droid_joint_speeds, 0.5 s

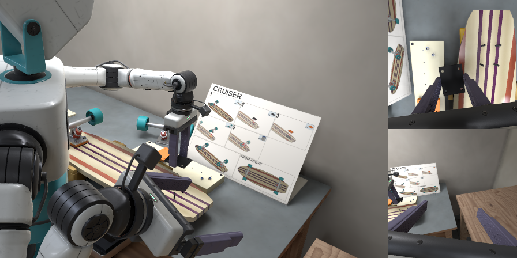R joints -8 46 64 141 -84 90 10, 365 -339 334, 81 41 -43, 36 -91 -19, 128. L joints 72 39 -68 99 -102 102 10, 474 190 109, 0 -1 -100, -71 -70 1, 56. Torso joints 392. Base. Camera 151 -827 748, 30 84 -44, 95 -30 8

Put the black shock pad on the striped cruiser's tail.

[0.00, 0.01, 0.00, 0.00, 0.00, 0.00, 0.01, 0.00, 0.10, -0.09, -0.13, 0.43, 0.20, 0.00, 0.32, 0.56, -0.002, 0.000, 0.000, 0.000]
